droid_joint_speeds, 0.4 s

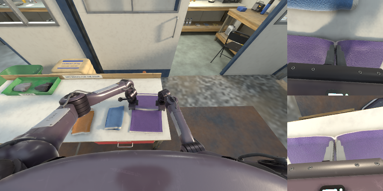R joints 13 -1 -9 76 -22 -88 -57, 506 -138 866, 0 0 -100, -100 4 0, 5. L joints 59 15 -86 57 -69 -22 34, 515 85 864, 0 0 -100, 100 -4 0, 4. Torso joints 894. Base. Head 0 54. Camera 130 0 1595, 58 0 -82, 0 -100 0

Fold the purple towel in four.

[0.00, -0.08, 0.10, 0.33, -0.06, -0.29, -0.02, 0.95, 0.15, 0.12, 0.13, 0.31, -0.27, -0.05, 0.22, 1.00, 0.000, 0.000, 0.000, 0.000, 0.00, 0.00]
